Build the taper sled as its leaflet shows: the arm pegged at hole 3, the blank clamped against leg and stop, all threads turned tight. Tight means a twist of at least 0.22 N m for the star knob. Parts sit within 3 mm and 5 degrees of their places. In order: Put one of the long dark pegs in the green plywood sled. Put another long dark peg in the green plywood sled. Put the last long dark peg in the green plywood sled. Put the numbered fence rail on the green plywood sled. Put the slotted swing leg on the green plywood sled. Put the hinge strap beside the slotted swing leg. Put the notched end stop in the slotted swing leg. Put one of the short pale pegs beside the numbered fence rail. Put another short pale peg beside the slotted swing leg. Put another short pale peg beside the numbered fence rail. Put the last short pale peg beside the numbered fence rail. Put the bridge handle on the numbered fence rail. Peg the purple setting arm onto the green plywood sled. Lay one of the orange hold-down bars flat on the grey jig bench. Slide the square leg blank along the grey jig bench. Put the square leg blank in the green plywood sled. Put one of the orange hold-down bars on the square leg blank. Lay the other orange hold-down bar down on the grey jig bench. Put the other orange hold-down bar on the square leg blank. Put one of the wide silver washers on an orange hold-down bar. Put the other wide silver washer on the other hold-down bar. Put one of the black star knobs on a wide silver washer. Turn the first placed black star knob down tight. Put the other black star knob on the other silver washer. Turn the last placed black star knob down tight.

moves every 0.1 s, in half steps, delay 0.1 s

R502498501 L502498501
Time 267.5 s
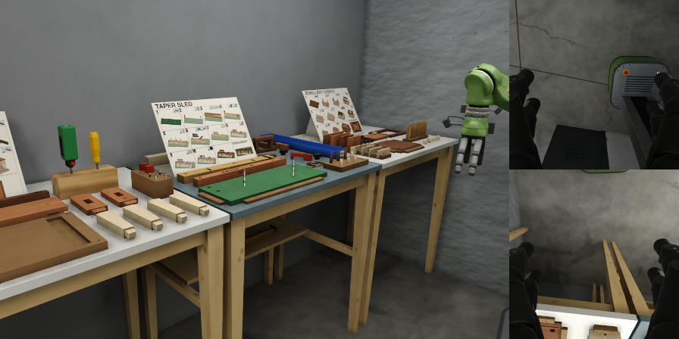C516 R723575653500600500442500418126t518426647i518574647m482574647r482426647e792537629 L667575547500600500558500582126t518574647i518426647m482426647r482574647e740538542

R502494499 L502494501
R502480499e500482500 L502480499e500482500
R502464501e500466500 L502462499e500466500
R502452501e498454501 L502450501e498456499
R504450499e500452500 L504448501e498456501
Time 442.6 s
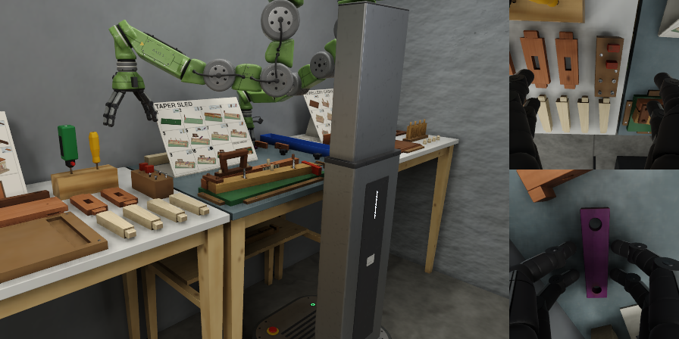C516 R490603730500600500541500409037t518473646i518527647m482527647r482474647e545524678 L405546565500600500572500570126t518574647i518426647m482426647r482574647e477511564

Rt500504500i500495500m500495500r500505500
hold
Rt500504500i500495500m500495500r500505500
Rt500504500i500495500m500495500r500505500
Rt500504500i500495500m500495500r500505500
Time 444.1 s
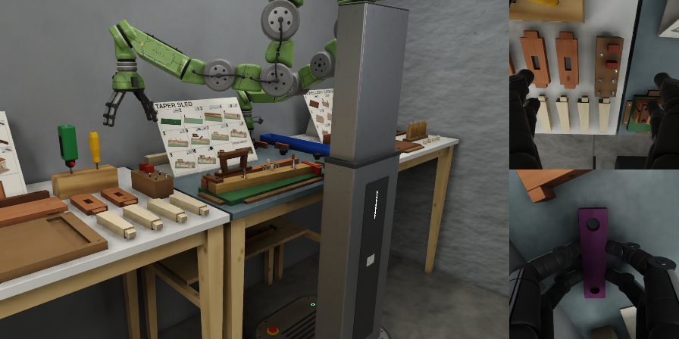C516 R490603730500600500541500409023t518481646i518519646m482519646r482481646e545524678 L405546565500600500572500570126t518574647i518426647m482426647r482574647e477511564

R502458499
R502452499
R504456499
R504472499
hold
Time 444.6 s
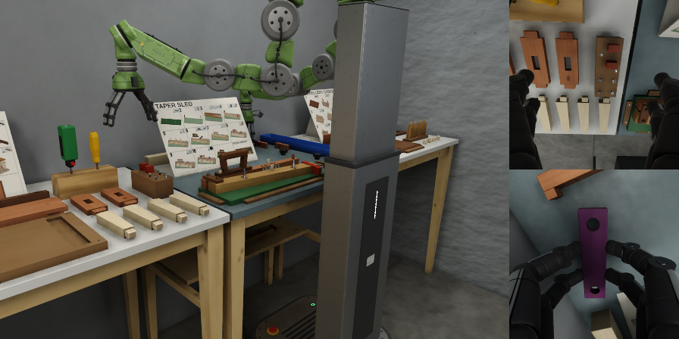C516 R490595730499600500541501409023t518481646i518519646m482519646r482481646e547524676 L405546565500600500572500570126t518574647i518426647m482426647r482574647e477511564

hold
R502498501
hold
hold
B496500500
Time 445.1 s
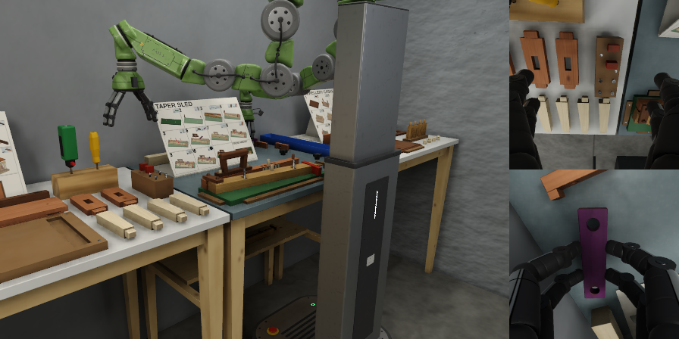C516 R490593730500600500541500409023t518481646i518519646m482519646r482481646e547524676 L405546565500600500572500570126t518574647i518426647m482426647r482574647e477511564

B483500500
B468500500
B458500500
B457501500
B464501500
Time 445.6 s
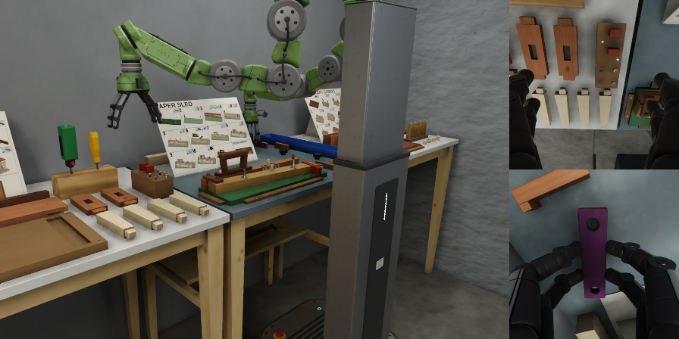C516 R496595724500600499541499409023t518481646i518519646m482519646r482481646e556525667 L410547560501600499572500570126t518574647i518426647m482426647r482574647e486511555

B478500500
B490503500
B490512499
B483521499
B479525500
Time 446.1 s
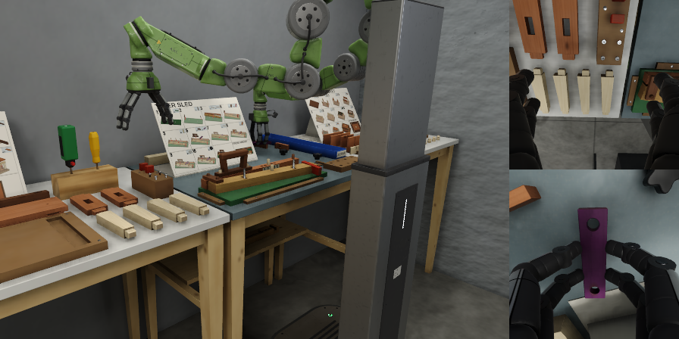C516 R507593711499600500541501409023t518481646i518519646m482519646r482481646e562523658 L422546547500600500572500570126t518574647i518426647m482426647r482574647e492511545

B481521500
hold
hold
hold
hold
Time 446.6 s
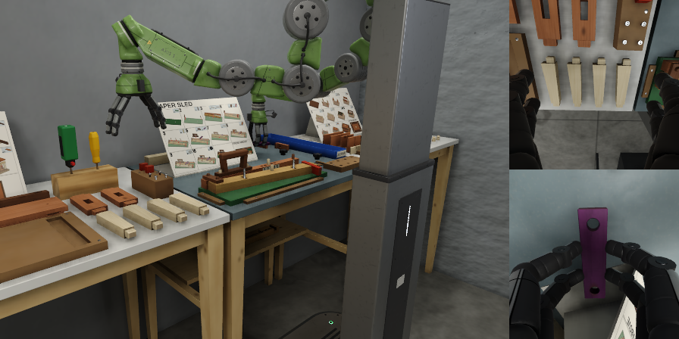C516 R505591696499600502541502409023t518481646i518519646m482519646r482481646e561524647 L420546531500600502572499570126t518574647i518426647m482426647r482574647e492511534

hold
hold
hold
hold
hold
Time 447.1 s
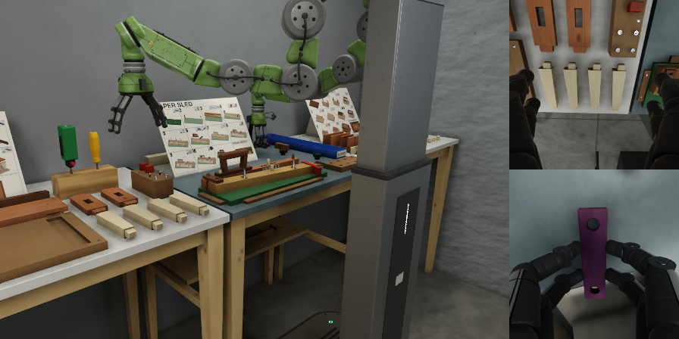C516 R505594701500600500541500409023t518481646i518519646m482519646r482481646e562524647 L419546537500600500572500570126t518574647i518426647m482426647r482574647e492511535

hold
R506486510 L501498511
R514466510500498500500
R540462522500490500500
R565470527500480500500
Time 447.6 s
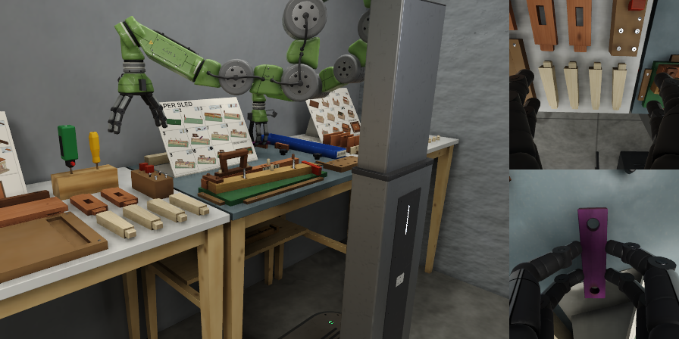C516 R506590702499600500542500409023t518481646i518519646m482519646r482481646e562524647 L419546537501600500572500570126t518574647i518426647m482426647r482574647e492511535

R570482495500468500500
R559492452500458500500
R533496420499460498500
R509496401499464498500
R497496393499466498500
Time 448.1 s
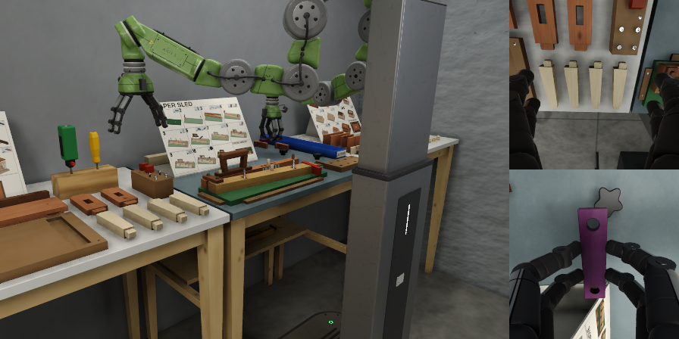C516 R521585695499600500567501425023t518481646i518519646m482519646r482481646e574531639 L420546536500600500572500570126t518574647i518426647m482426647r482574647e492511535

R495496393499468498500
R497496393498468499500
R497496393498466499500
R499496394498466499500
R499496394496468499500
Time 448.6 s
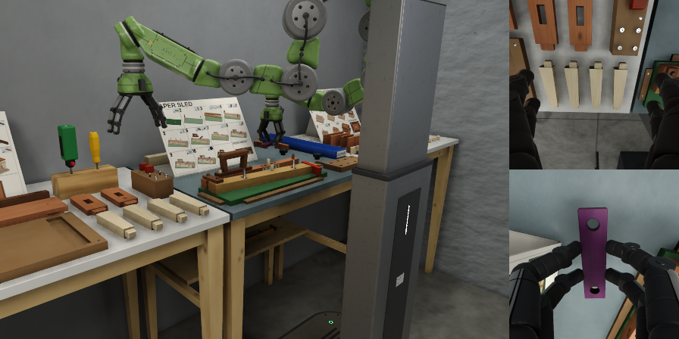C516 R519584666499600501586501450023t518481646i518519646m482519646r482481646e581536622 L419546536500600500572500570126t518574647i518426647m482426647r482574647e492511535

R497496393496468499500
R495496393498468499500
R497496393498468499500
R499494394498468499500 L504498499
R499494394498468499500
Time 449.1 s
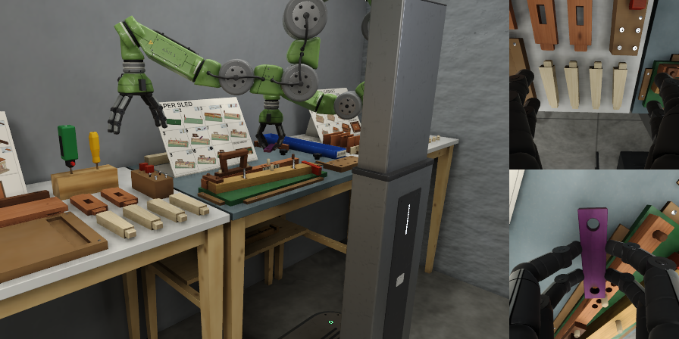C516 R518582637500600500598500478023t518481646i518519646m482519646r482481646e588538610 L419546536500600500572500570126t518574647i518426647m482426647r482574647e491511535

R498494396498468499500
R498496398498468499500
R498498406498470499500
R500508434498480499500
R502518465498490499500
